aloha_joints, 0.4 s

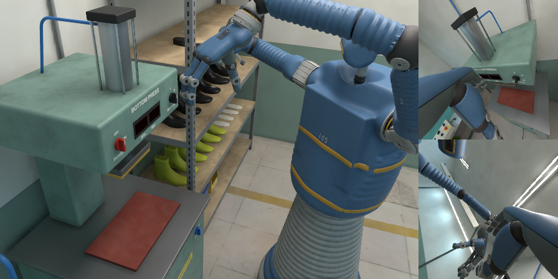R joints 125 86 78 130 35 -21 -139, 512 -194 1498, 69 70 -15, -33 50 80, 109, tips 27 8 198, 37 143 200, 7 143 200, -22 144 194. L joints 144 14 69 80 110 77 -119, 671 -2 1435, 0 0 -100, -100 0 0, 154, tips 26 17 196, 37 -167 198, 7 -168 200, -22 -169 194. Torso joints 298. Camera 1125 954 1897, -36 -77 -52, -91 41 2
[2.516, 0.243, 1.205, 1.391, 1.914, 1.346, -2.084, 1.00, 0.026, 0.017, 0.196, 0.037, -0.167, 0.198, 0.007, -0.168, 0.200, -0.022, -0.169, 0.194, 2.185, 1.497, 1.361, 2.269, 0.609, -0.364, -2.434, 0.71, 0.027, 0.008, 0.198, 0.037, 0.143, 0.200, 0.007, 0.143, 0.200, -0.022, 0.144, 0.194, 0.298]

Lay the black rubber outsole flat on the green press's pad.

[2.515, 0.242, 1.205, 1.389, 1.913, 1.346, -2.085, 1.00, 0.026, 0.017, 0.196, 0.037, -0.167, 0.198, 0.007, -0.168, 0.200, -0.022, -0.169, 0.194, 2.257, 1.707, 1.416, 2.238, 0.016, -0.585, -1.798, 0.71, 0.027, 0.007, 0.198, 0.037, 0.143, 0.200, 0.007, 0.143, 0.200, -0.022, 0.144, 0.194, 0.298]
